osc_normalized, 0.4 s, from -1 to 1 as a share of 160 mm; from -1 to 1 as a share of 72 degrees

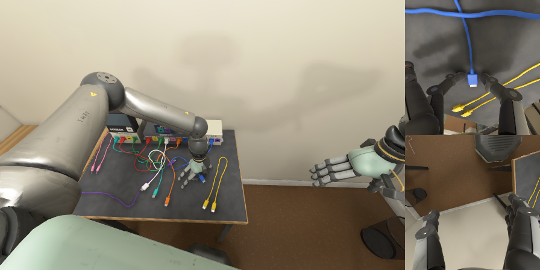R 424 -331 275, 0 0 -100, 0 100 0, 126, tips 0 -75 145, 23 74 147, 0 74 147, -23 74 147. L 461 115 18, -6 -5 -100, 64 -77 0, 27, tips 0 23 145, 23 -102 129, 0 -22 147, -23 -102 129. Base. Camera 130 19 701, 64 17 -75, 25 -97 0

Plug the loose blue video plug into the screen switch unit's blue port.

[-0.003, -0.003, 0.000, 0.000, 0.000, 0.000, -1.00, 0.000, 0.000, 0.000, 0.000, 0.000, 0.000, 0.000, 0.000, 0.000, 0.000, 0.000, 0.000, 0.004, 0.011, -0.037, 0.000, 0.000, 0.000, 0.84, 0.000, -0.033, -0.002, 0.000, 0.000, 0.000, 0.000, 0.030, -0.001, 0.000, 0.000, 0.000, 0.000, 0.000, 0.000]
